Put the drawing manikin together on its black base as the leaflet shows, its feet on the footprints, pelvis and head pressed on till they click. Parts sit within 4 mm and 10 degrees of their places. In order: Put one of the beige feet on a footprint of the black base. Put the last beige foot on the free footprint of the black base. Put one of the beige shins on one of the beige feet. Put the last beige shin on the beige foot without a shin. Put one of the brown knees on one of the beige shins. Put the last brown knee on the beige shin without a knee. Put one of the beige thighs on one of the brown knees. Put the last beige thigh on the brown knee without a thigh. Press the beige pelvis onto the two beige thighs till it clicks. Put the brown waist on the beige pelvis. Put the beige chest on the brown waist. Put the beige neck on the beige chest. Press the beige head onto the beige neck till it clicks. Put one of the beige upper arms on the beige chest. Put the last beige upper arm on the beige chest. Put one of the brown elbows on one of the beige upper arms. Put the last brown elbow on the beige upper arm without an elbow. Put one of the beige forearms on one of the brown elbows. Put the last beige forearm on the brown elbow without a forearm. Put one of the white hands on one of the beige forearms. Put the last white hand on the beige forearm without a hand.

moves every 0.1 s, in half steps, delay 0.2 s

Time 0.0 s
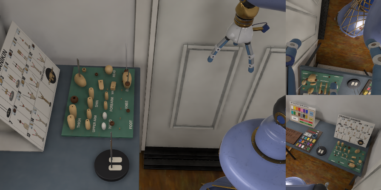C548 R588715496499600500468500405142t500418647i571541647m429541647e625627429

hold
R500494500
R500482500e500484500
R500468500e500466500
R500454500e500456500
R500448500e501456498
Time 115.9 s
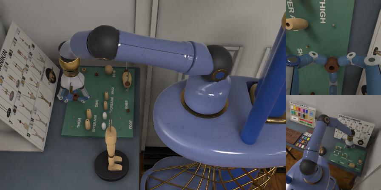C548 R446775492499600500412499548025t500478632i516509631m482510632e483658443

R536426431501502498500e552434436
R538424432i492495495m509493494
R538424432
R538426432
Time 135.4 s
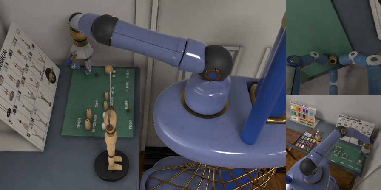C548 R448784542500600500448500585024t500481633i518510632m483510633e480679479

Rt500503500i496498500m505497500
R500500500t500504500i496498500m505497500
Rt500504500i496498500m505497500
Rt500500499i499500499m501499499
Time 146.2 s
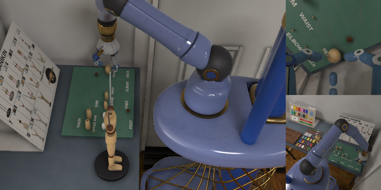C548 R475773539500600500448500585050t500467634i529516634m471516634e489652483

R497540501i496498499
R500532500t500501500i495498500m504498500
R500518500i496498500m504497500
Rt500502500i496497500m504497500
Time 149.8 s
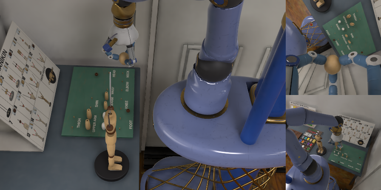C548 R493701473501600500450500587028t500476632i518510632m481510632e553609427

R498432409e541528440
R488440406e532526453
R476448403498502499500e521522464
R469458400e510518474
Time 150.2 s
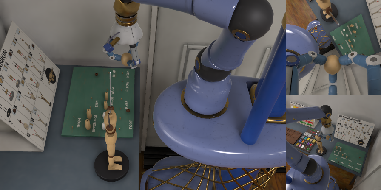C548 R494687454501600500450500587028t500476632i518510632m481510632e562616412

R463474399
R462490401
R467516419
R478540443
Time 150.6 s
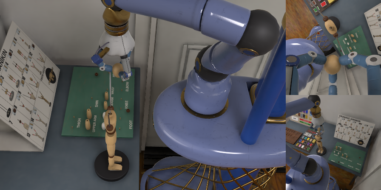C548 R487682434501600500451500587028t500476632i518510632m481510632e563620406

R486558467
R492568483i492493495m510495495
R496564494
R499552497
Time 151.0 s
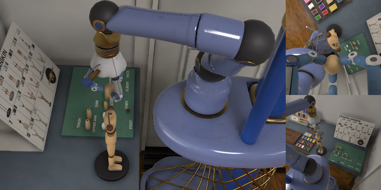C548 R484693425502600500451501587028t500476632i518510632m481510632e561623402

R502530501
R500512500
hold
hold
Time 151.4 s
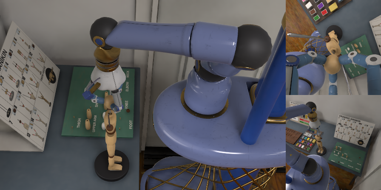C548 R484700425501600499451501587028t500476632i519509632m482510632e560623401

hold
R501506503502500501500
R499514502503500499500
R499518502
R500516500
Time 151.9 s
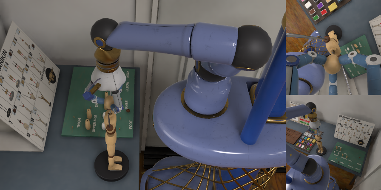C548 R484702425501600500451501587028t500476632i519509632m482510632e560624400

R500508500
hold
hold
hold
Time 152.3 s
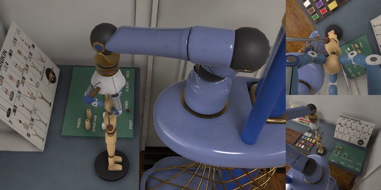C548 R484704425502600500451501587028t500476632i519509632m482510632e559624400

R500500500
R500504500
R500508500
R500510500
R502512501
R502512501
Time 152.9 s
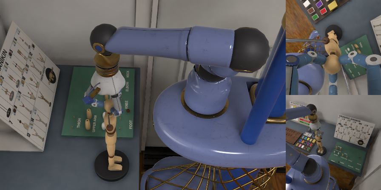C548 R484705425502600500451501587028t500476632i519509632m482510632e559625400

R500510500
R500512500i491495495m508494495
R500514500502500501500
R500514500
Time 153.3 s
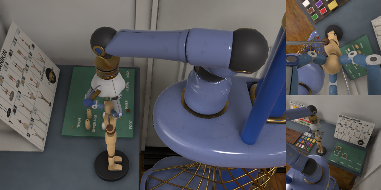C548 R484707425502600500451501587028t500476631i519509632m482510632e558625400

R500498500500500500500
hold
hold
hold
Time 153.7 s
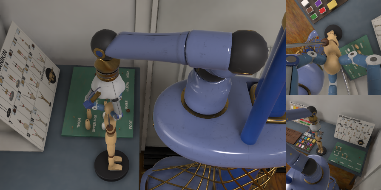C548 R484708425501600501451500587028t500476632i519509632m481509632e558625399

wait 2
R500498500t500505497i494496496m507496496
R502500501t500502499i498499499m502499499
Rt500499500i501500500m499500500
Rt500499500i501501500m499501500
R500500500t500498500i501501500m498501500
Rt500497500i502501500m498501500
Rt500494501i505503500m494504500
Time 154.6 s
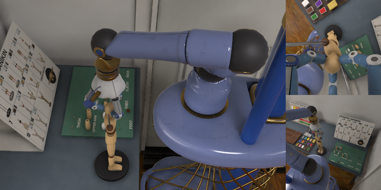C548 R484708425501600501451500587032t500474632i521510632m480510632e558625399

R500494500t500501500i500501500m499501500
R499474502t500504500
R499450502m502499500
R499422502
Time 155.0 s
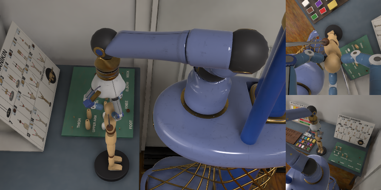C548 R484706425501600501451500587036t500473632i522512632m477512632e559625400

R497402503m501500500
R488398512
R472414527501496498500
R451466550498486499500
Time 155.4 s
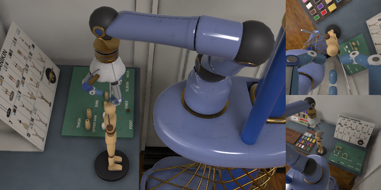C548 R483687426501600501451500587033t500475632i521512632m479512632e561621404

R434518567497478501500
R430550571497476501500e419488538
R435562569499476502500e418500530
R441572565498476504500e420506525
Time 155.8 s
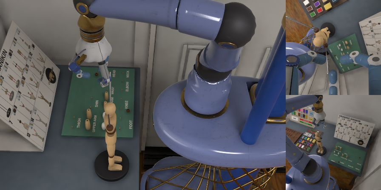C548 R471687438501600499440501580033t500476632i521512632m479512632e547617412

R448582564497478505500e426512523
R463590562498478504500e431516521
R474598556498478504500e436520519
R488604550500478504500e443520518
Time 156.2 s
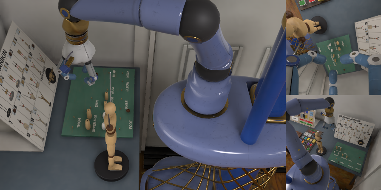C548 R460704451501600498428502569033t500475632i521512632m479512632e530619417

R496608547500478504500e445522519
R502606543498478504500e444524521
R504608544498478504500e440530525
R504608544498478504500e436534530
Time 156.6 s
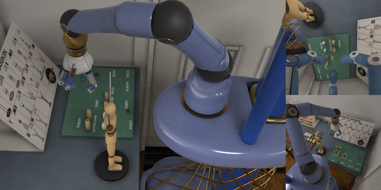C548 R458726460500600496418502557033t500475632i521512632m479512632e517625421

R504608544498478504500e433540535
R504608544498478504500e432544542
R505608542498478504500e435548545
R505600537498478504500e442550546
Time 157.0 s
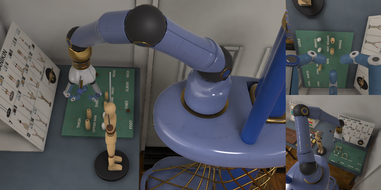C548 R459748469499600495410501543033t500475632i521512632m479512632e503633428

R505590533498482504500
R503570521499490502500
R503550512
R502526505
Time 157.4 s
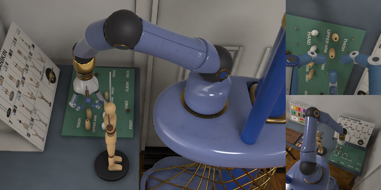C548 R459767476499600493405501532033t500475632i521512632m479512632e492643436

hold
hold
R501502498
R499514497t500504500i496498500m504498500
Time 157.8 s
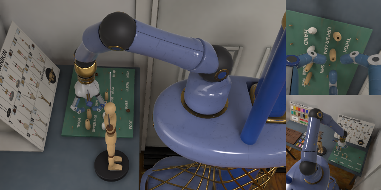C548 R459770477498600493405500532033t500475632i521512632m479512632e491645438

R499528497499498502500
R501532498t500504500m504498500
R502526501t500503500i496498500m504498500
R502514501t500503500i496498500m504498500
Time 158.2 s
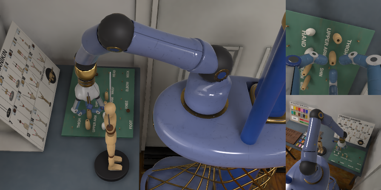C548 R459775476498600493405500531025t500479632i518510632m482510632e489648439

R500504500t500503500i496498500m504498500
Rt500504500i496498500m504498500
R500500500t500504500i496498500m504498500
Rt500504500i496498500m504498500
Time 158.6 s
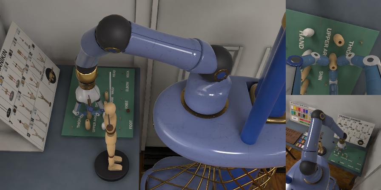C548 R460777476498600493405500531016t500483632i514508632m487508632e488649440

Rt500499500i498499500m501500500
Rt500502498i497498497m504498497
Rt500505496i493496494m508495494
Rt500508495i490494492m510494492
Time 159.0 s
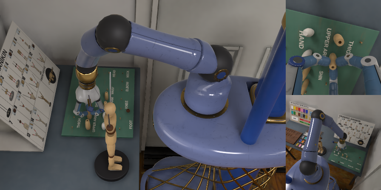C548 R460777476497600493405500531013t500484632i512507633m488507633e488649440

hold
R500496500
R500482500
R499464497e515480483
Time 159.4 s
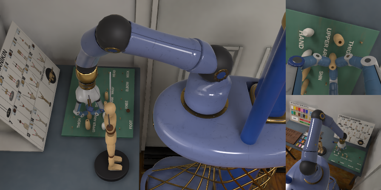C548 R460777476497600493405500531012t500485632i511506632m489507632e488649440

R500442487i491495494m510493492
R498426471503500499500
R496420452505496498500
R494420436511492496500
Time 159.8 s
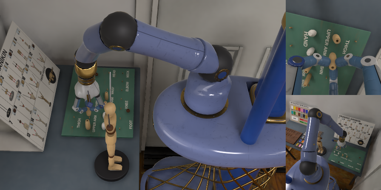C548 R459766473497600494405499531011t500485632i511506632m489507632e494641435

R492420426512490497500
R492422422511490496500e567472425
R491424423511492496500e566478433
R491424423511492496500e566482442
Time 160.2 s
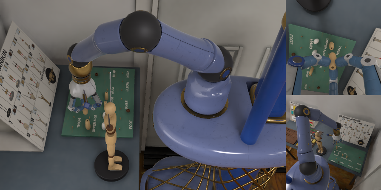C548 R458749459499600501403499525011t500485632i511506632m489507632e508633421

R491422423511492496500e564484452
R493424424511490496500e559488457
R492422422511490496500e554490463
R492422422510492498500e548494467
